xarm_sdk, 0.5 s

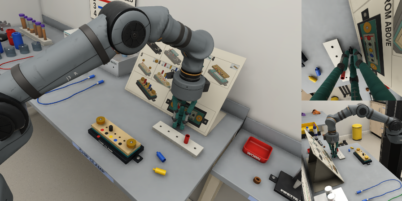R 250 -598 22, 1 -2 -100, 79 -62 3, 16. Base. Camera -195 -233 502, 72 -39 -57, -40 -91 10
arm.set_servo_cartesian([250.0, -597.7, 21.7, 178.5, 0.5, 51.7])
arm.set_gripper_position(104)
base.move(0.0, 0.0, 0.0)

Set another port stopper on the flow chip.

arm.set_servo_cartesian([237.4, -514.7, 87.9, 182.8, 1.2, 20.9])
arm.set_gripper_position(72)
base.move(0.0, -0.1, 0.0)
